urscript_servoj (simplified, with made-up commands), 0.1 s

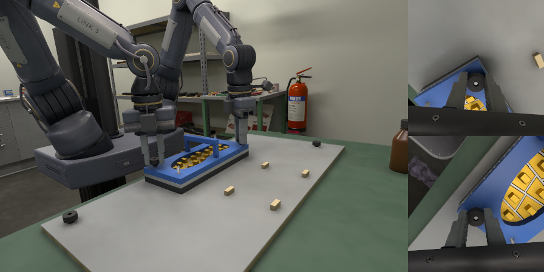R joints 10 30 35 119 -45 54 -82, 375 -124 69, 0 0 -100, 69 72 0, 22. L joints -31 37 -23 101 -8 48 70, 461 127 68, 0 0 -100, 80 -60 0, 23. Torso joints 432. Base. Camera 831 -477 266, -62 74 -25, 77 63 -6
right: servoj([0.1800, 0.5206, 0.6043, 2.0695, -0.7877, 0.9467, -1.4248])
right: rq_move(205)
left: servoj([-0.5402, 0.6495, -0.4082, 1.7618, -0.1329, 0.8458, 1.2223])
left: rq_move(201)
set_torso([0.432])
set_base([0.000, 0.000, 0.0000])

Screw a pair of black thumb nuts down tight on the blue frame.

right: servoj([0.0856, 0.4948, 0.4854, 2.0685, -0.7271, 0.9083, -0.9271])
right: rq_move(254)
left: servoj([-0.4387, 0.6289, -0.2668, 1.7667, -0.2473, 0.8552, 0.7590])
left: rq_move(255)
set_base([0.000, 0.000, 0.0001])
